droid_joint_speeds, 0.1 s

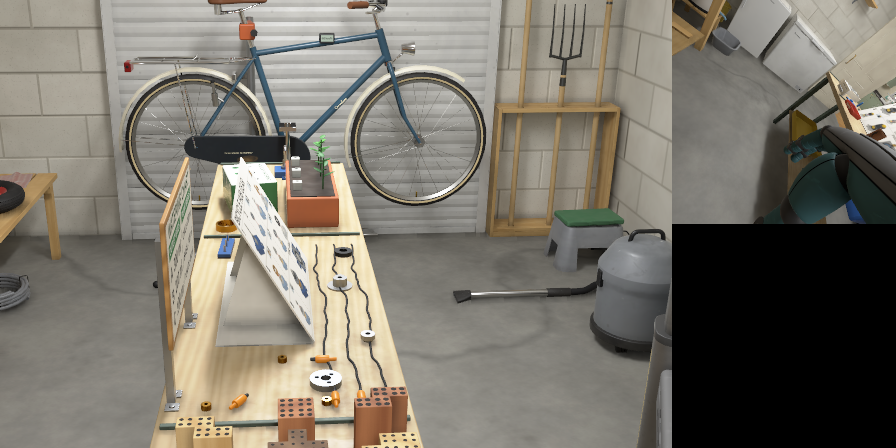R joints 29 -23 75 133 -11 28 58, 333 236 102, 0 0 -100, 100 0 0, 81, tips 13 -10 103, 18 89 104, 3 90 105. Torso joints 521. Base. Camera 1279 -209 766, -88 -32 -34, -35 94 0

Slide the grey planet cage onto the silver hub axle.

[-0.02, -0.01, -0.02, 0.01, 0.01, 0.00, 0.00, 0.00, 0.000, 0.000, 0.000, 0.000, 0.000, 0.000, 0.000, 0.000, 0.000, 0.000, -0.057, -0.173, -0.35]
